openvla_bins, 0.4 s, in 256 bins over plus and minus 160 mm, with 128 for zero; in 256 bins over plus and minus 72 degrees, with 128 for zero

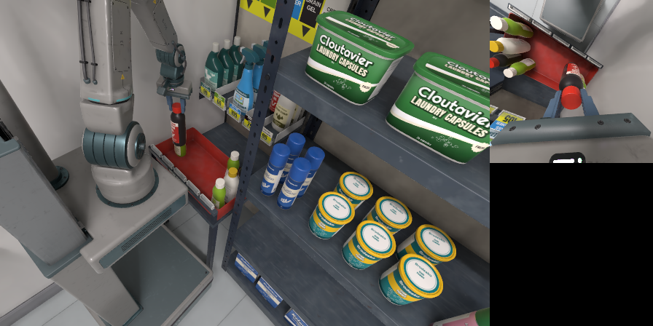R -253 -206 970, -12 58 81, -98 -20 0, 35. Base. Camera 1000, 14 -65 -75

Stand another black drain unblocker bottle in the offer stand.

196 90 84 128 127 127 57 128 128 128
